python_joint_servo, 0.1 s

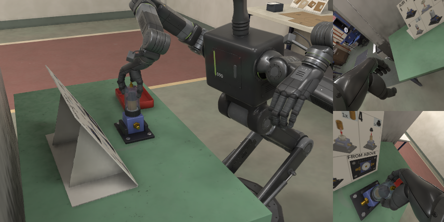R joints 136 7 -115 88 -75 104 -40, 498 -67 160, 0 0 -100, 31 -95 0, 48, tips 15 14 124, 24 78 125, 6 78 125, -10 41 56, -22 41 51. L joints 19 81 44 115 89 -108 20, 350 458 242, 0 0 -100, -100 0 0, 52, tips 15 -13 124, 21 -80 125, 4 -80 125, -12 -81 122, -28 -83 109. Torso joints 184. Base. Camera 1032 918 652, -51 -73 -45, -82 57 0
right.servo_j([2.367, 0.120, -2.006, 1.539, -1.315, 1.808, -0.696])
right.gripper.move(0.048)
right.move_thumb(0.015, 0.014, 0.124)
right.move_index(0.024, 0.078, 0.125)
right.move_middle(0.006, 0.078, 0.125)
right.move_ring(-0.010, 0.041, 0.056)
right.move_little(-0.022, 0.041, 0.051)
left.servo_j([0.323, 1.410, 0.761, 2.012, 1.555, -1.877, 0.343])
left.gripper.move(0.052)
left.move_thumb(0.015, -0.013, 0.124)
left.move_index(0.021, -0.080, 0.125)
left.move_middle(0.004, -0.080, 0.125)
left.move_ring(-0.012, -0.081, 0.122)
left.move_little(-0.028, -0.083, 0.109)
torso.move(0.184)
base.move(0.000, 0.000, 0.000)

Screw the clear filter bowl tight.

right.servo_j([2.310, 0.016, -2.070, 1.263, -1.069, 1.968, -0.350])
right.gripper.move(0.033)
right.move_thumb(0.017, 0.028, 0.122)
right.move_index(0.023, 0.071, 0.124)
right.move_middle(0.006, 0.072, 0.124)
right.move_ring(-0.010, 0.043, 0.056)
right.move_little(-0.021, 0.041, 0.051)
left.servo_j([0.323, 1.411, 0.761, 2.011, 1.556, -1.876, 0.344])
left.move_ring(-0.012, -0.080, 0.122)
